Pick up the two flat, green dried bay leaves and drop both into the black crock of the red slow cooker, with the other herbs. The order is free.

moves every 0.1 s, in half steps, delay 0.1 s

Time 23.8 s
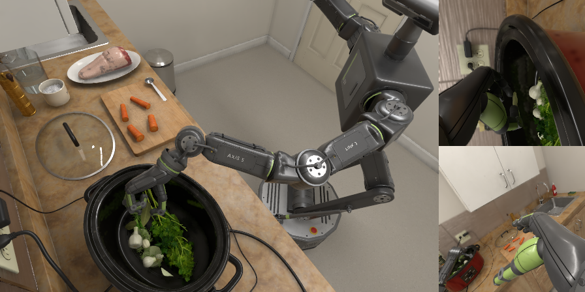C553 R575572468454541422411479541096t515488623i521606624m504606625r487607622l472604602e609608552 L463656314498571429600499497011t517475606i518441608m506456568r490459560l479460554e562632337

L507508491
L504500498500500500500
hold
hold
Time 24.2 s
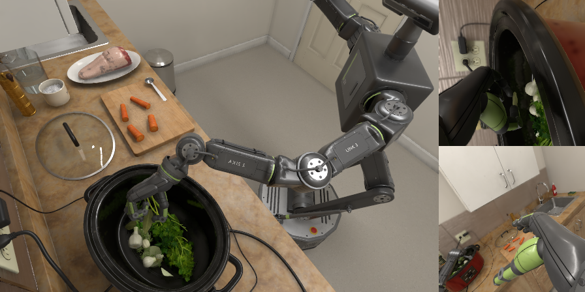C553 R575572468454541422411479541096t515488623i521606624m504606625r487607622l472604602e609608552 L464659311499571429600498497011t517475606i518441608m506456568r490459560l479460554e563633336

hold
hold
L504496505
L503496507
hold
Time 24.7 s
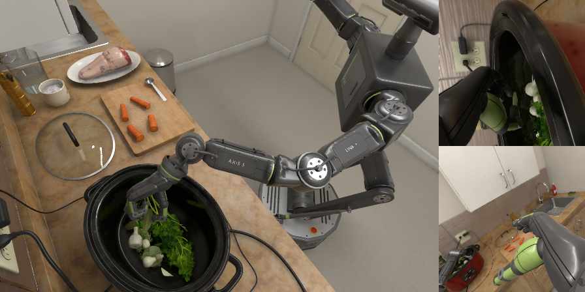C553 R575572468454541422411479541096t515488623i521606624m504606625r487607622l472604602e609608552 L464658312499571429600498497011t517475606i518441608m506456568r490459560l479460554e563633336

hold
hold
Li500502499
Lt500499500i500501500
L504494500t500502500i500498500
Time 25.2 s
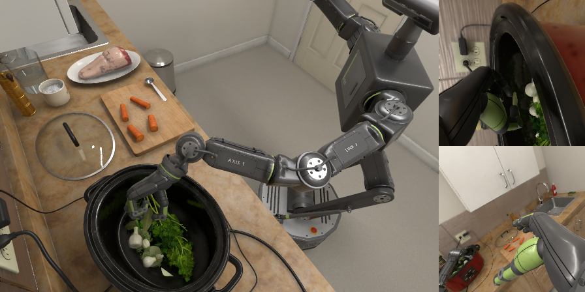C553 R575572468454541422411479541096t515488623i521606624m504606625r487607622l472604602e609608552 L464659312499571429600498497011t517475606i518441608m506456568r490459560l479460554e563633336

Lt500505501i500496500
L503496501t499507500i499489499m500500501r500500501l500500501
Lt498512509i497477507m500501504r500501503l500500502
Lt498511512i497481507m500501505r500501504l500501504
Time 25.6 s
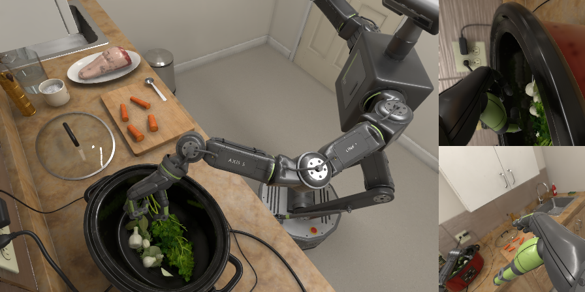C553 R575572468454541422411479541096t515488623i521606624m504606625r487607622l472604602e609608552 L464658312499571429600498497019t517480607i518436608m506456568r490459560l479460554e563633336

Lt498507505i498487506m500500504r500501503l500501504
Lt499503501m500500503r500500502
Lr500500502
hold
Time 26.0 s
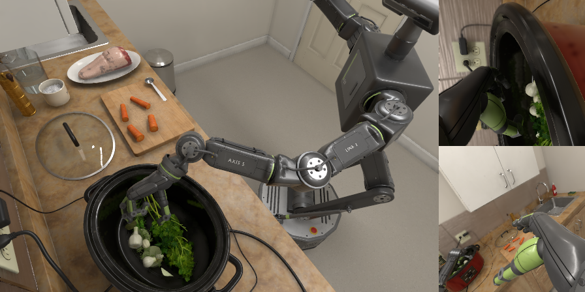C553 R575572468454541422411479541096t515488623i521606624m504606625r487607622l472604602e609608552 L464658312499571429600498497038t515490615i515416616m506456573r490460564l478461559e563633336

L503492501
L506486504
L514472507499498498500
L525456509501498497500
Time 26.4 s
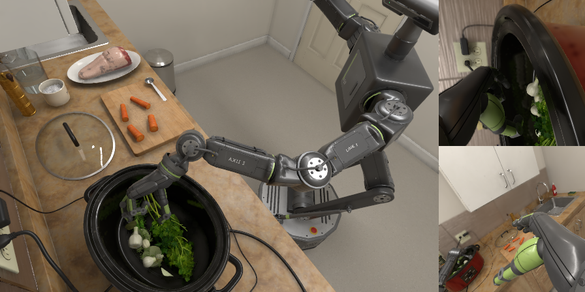C553 R575572468454541422411479541096t515488623i521606624m504606625r487607622l472604602e609608552 L464657313499571429600498497039t515491616i515416616m506457574r490460566l478461559e563633336

L533438512501498497500
L541428516500498496500
Re501502502 L547420520500498496500e511466485
L550418521
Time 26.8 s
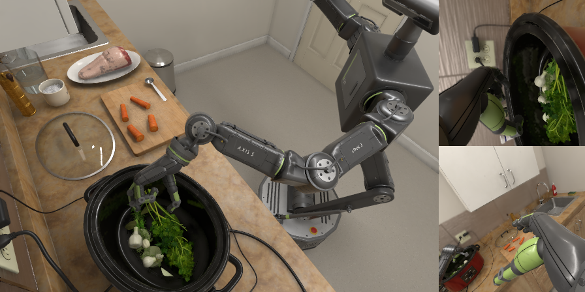C553 R575572468454541422411479541096t515488623i521606624m504606625r487607622l472604602e609608552 L471643316502571430600496499039t515491616i515416616m506457574r490460566l478461559e565629333

L549424519499498498500
L544434517
L536446514
L528458510
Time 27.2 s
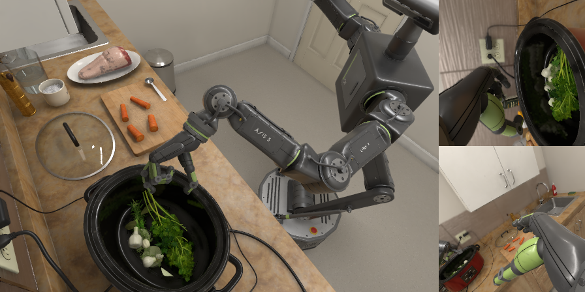C553 R575572468454541422411479541096t515488623i521606624m504606625r487607622l472604602e609608552 L482627319503571429600495499039t515491616i515416616m506457574r490460566l478461559e568622329

L520472507
L513480505
L508490503
hold
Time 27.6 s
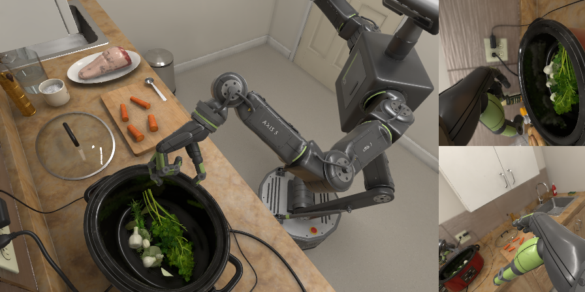C553 R575572468454541422411479541096t515488623i521606624m504606625r487607622l472604602e609608552 L484622320504571429600495500039t515491616i515416616m506457574r490460566l478461559e569621329

L503498501
hold
hold
hold
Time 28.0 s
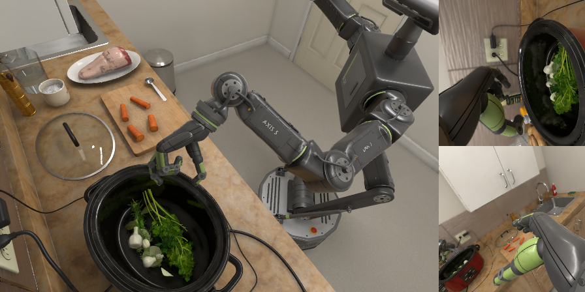C553 R575572468454541422411479541096t515488623i521606624m504606625r487607622l472604602e609608552 L484623320504571429600495500039t515491616i515416616m506457574r490460566l478461559e569621329

hold
hold
hold
hold
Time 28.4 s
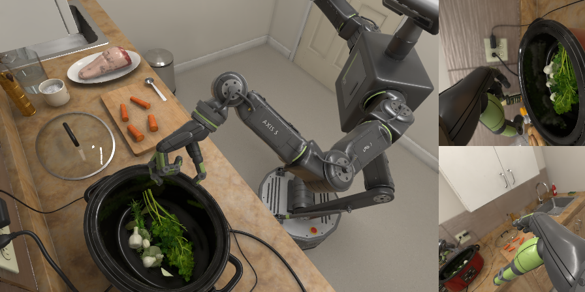C553 R575572468454541422411479541096t515488623i521606624m504606625r487607622l472604602e609608552 L484623320504571429600495500039t515491616i515416616m506457574r490460566l478461559e569621329

done
